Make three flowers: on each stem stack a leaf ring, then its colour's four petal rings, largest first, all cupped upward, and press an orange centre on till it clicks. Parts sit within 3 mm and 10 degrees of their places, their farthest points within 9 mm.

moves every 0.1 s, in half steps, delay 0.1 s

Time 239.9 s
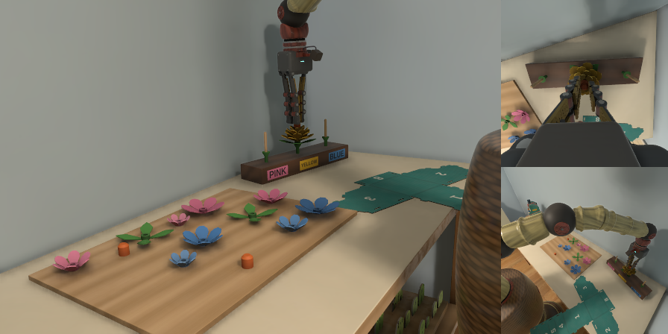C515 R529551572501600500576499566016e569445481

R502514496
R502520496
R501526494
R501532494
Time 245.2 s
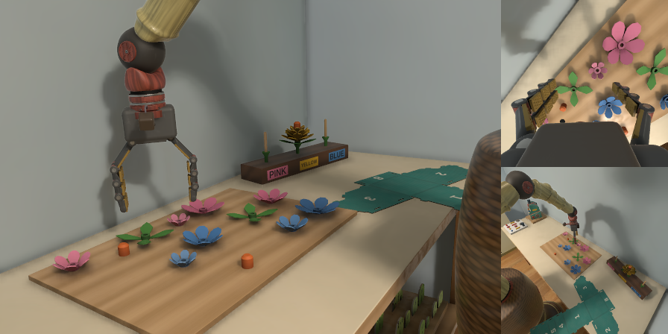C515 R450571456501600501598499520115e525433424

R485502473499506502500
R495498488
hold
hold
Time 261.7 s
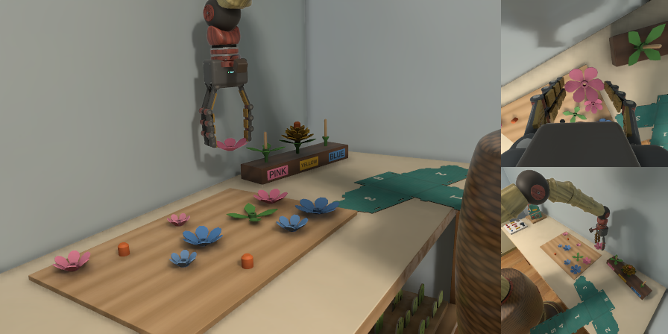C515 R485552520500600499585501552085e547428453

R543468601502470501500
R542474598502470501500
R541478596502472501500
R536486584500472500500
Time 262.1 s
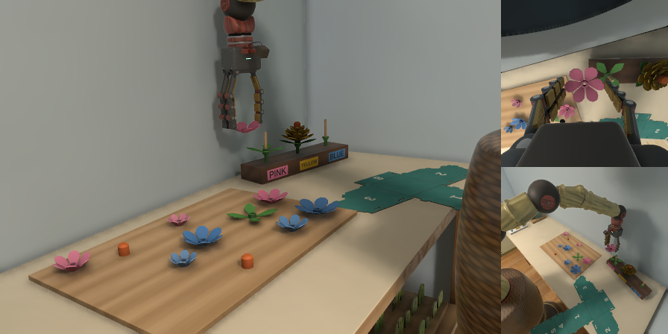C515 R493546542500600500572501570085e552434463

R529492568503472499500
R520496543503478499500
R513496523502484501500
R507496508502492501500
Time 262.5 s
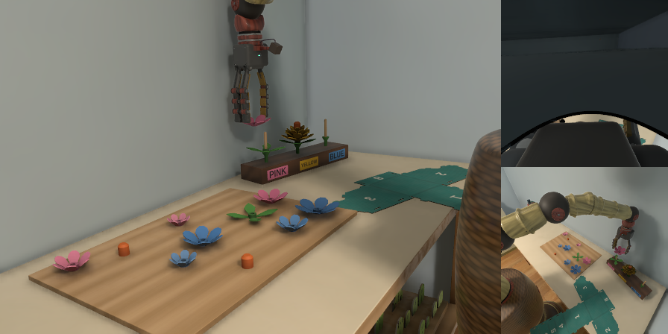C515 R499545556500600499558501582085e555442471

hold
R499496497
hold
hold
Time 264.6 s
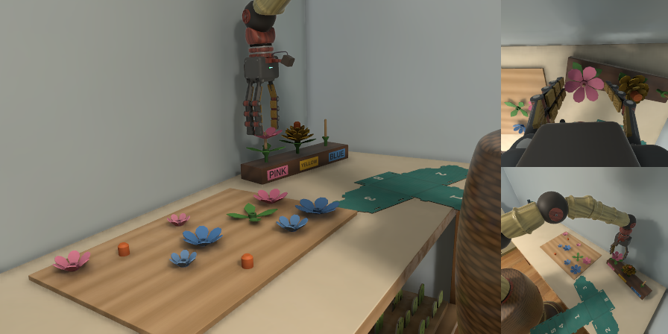C515 R506554552501600498556501583085e557442472

R502524496
R502514496500500500516
R501508498
R501506498
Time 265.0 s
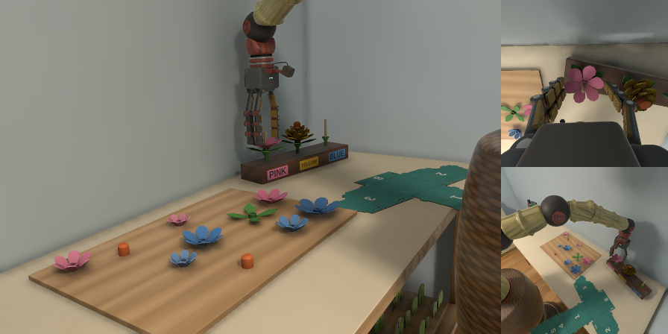C515 R506560552501600498556501583085e557445473

hold
hold
hold
hold
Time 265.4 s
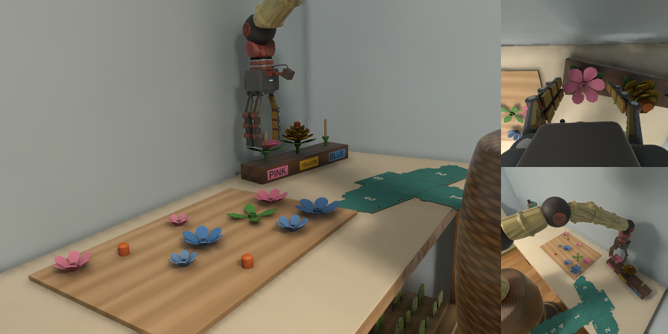C515 R506561552501600498556501583098e556446473

hold
hold
hold
hold
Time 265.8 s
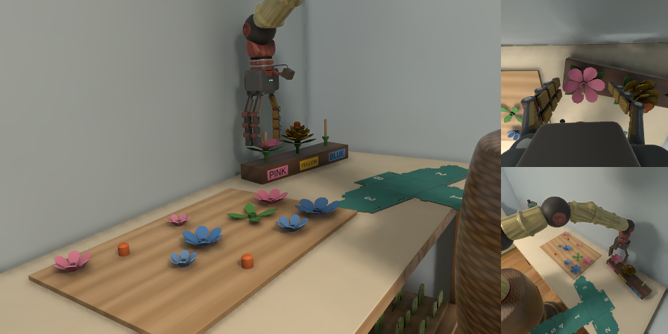C515 R506561552501600498556501583101e556446473

R500498496
hold
R500496496
hold
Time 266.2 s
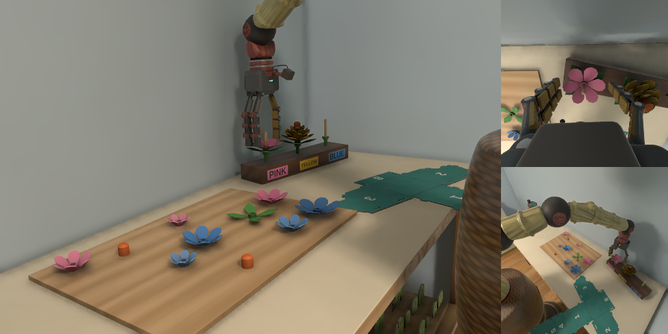C515 R505562552501600498556501583101e556446473

hold
R502484496
R500468496
R501458487502508501500
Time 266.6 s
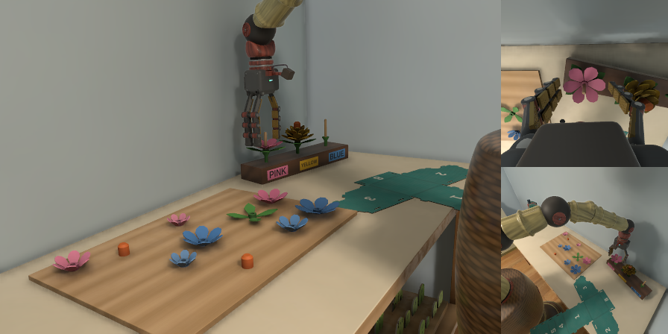C515 R505561551501600498556501583101e556445473

R501462473502516501487
R501478444504526500500
R501496416506534501500
R501510395505538503500
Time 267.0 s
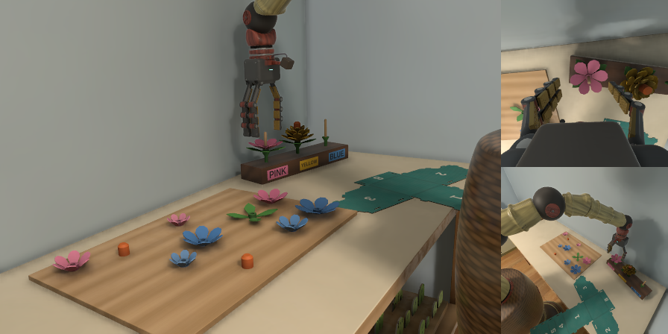C515 R505554546500600500565500576101e558436467

R502518389504538502500
R503526390504538502500
R501532394504538502500
R503536395504538502500
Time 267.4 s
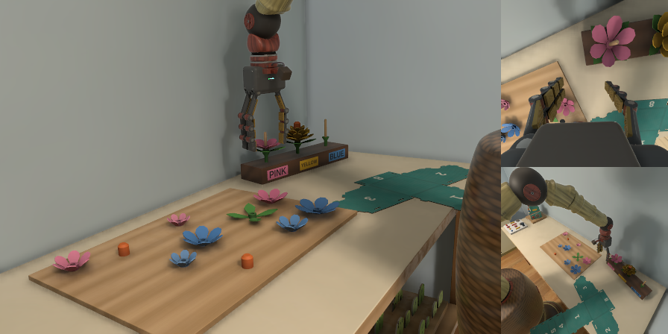C515 R505559523499600504584499554088e558423455

R503536395504538502500
R502534405504538502500
R503530420505538503500
R503522445503530504500
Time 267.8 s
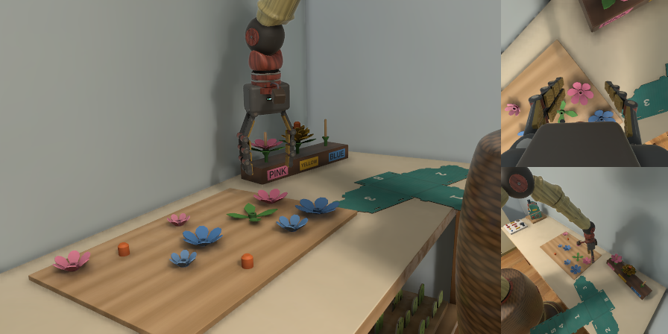C515 R506567501499600508596499528088e555419444

R503512465501522503500
hold
R504500497500504500500
R502496501
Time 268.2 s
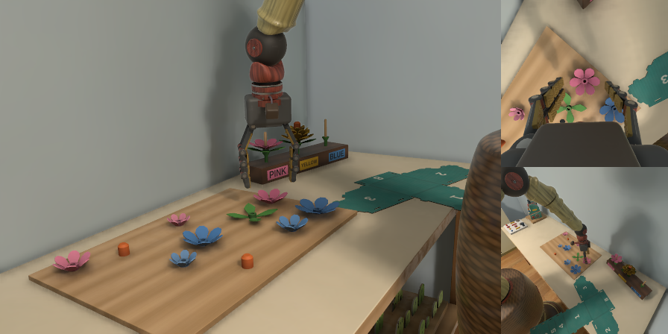C515 R506571492499599511599500511088e554419441

hold
R503498499
R504514502500498500500
R504530502
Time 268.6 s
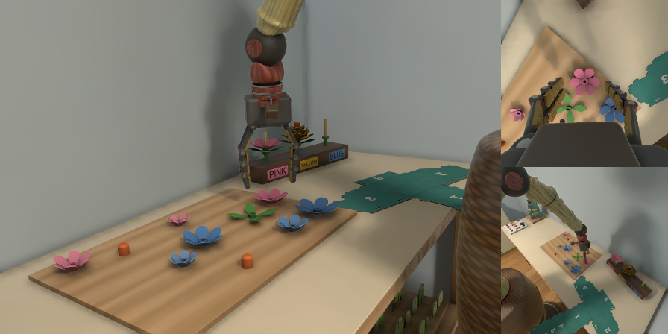C515 R506571492499599511599500511088e554419440

R504540502
R503536499500498500482
R503518499
R503500499
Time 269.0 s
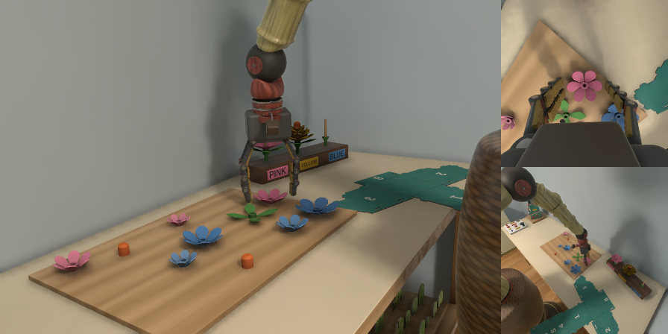C515 R506579493499599510599499512088e551424443

R503492499
R503492499
R503492499
R502492501
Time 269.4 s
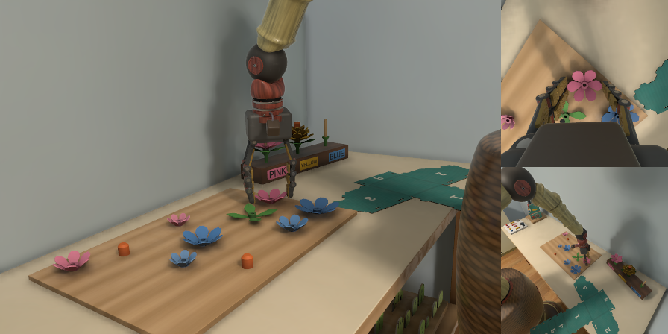C515 R506579493499599511599500513070e551424443

hold
R503492499
R503482499
R504466502
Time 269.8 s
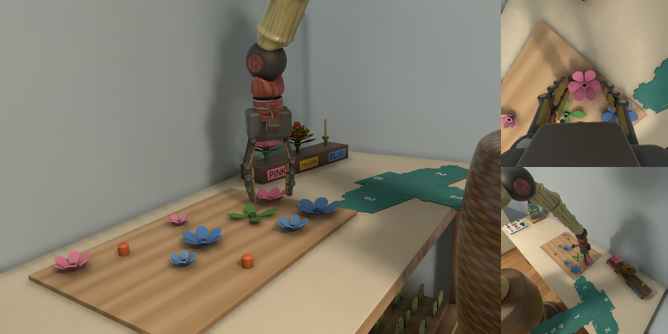C515 R506578492499599511599499512070e552424443

R502444508499498502500
R502426522499496502500
R500420546500492500500
R499422568500488500500
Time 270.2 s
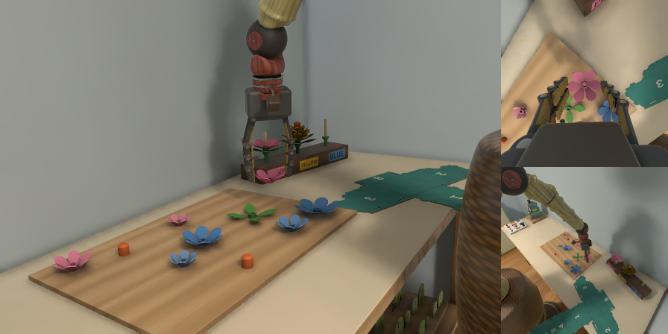C515 R506565496498599511599500515070e555417441

R498432586498486499500
R499440593498488499500
R497448597500488500500
R497452597502488501500
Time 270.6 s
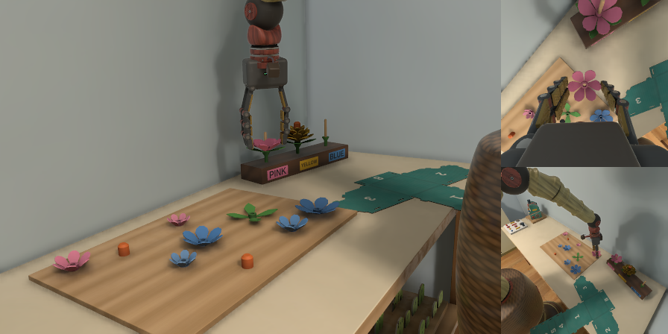C515 R505552514498600510597500524070e559415445

R500460600502488501500
R498466604502488501500
R498476604500486500500
R498486599502486501500
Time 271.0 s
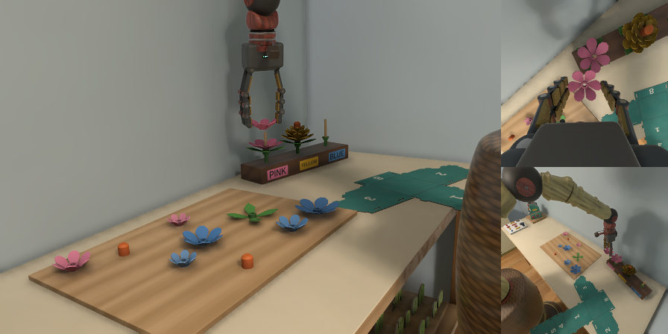C515 R504544537496600509594500533070e560420455

R498496586502488501500
R498500565503488499500
R499502543503490499500
R501502523502494501500
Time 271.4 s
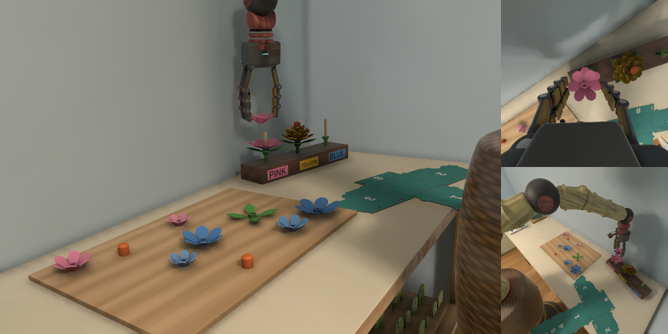C515 R503544554496600509591500542070e559431466

R500500509502496501500
hold
hold
hold
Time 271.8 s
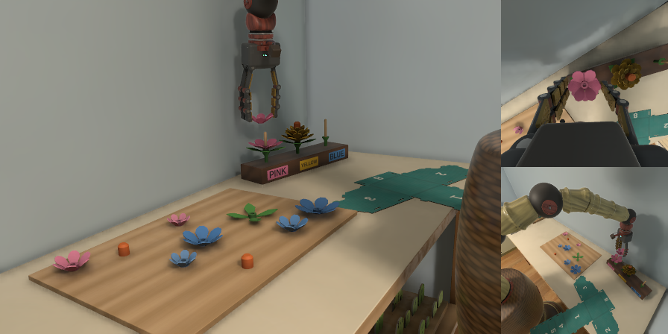C515 R503545557496599509590500544070e559434468

R506500489
R509504480
R512506475
R512506475
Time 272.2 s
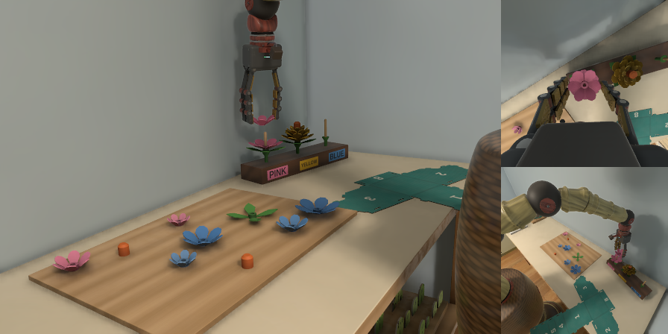C515 R504546554495599509590500544070e560433467

R510510478
R506510485
R503510490
R501508498
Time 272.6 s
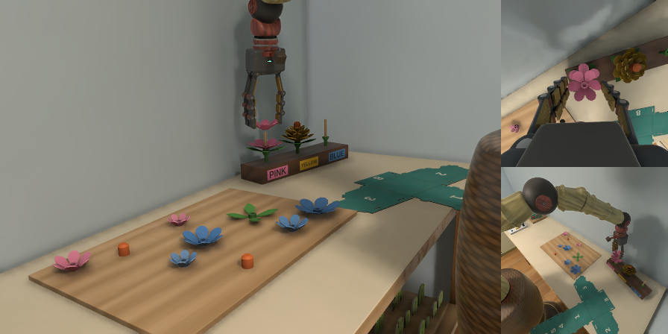C515 R506549551495599509590500544070e560431465

R499504502
R500506500
R501508498
R502512496
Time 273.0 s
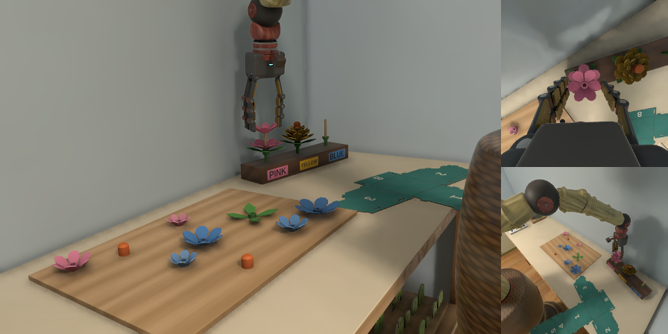C515 R506551551496599509590500544070e560432466

R502516496
R501520498
R501522498
R501522498
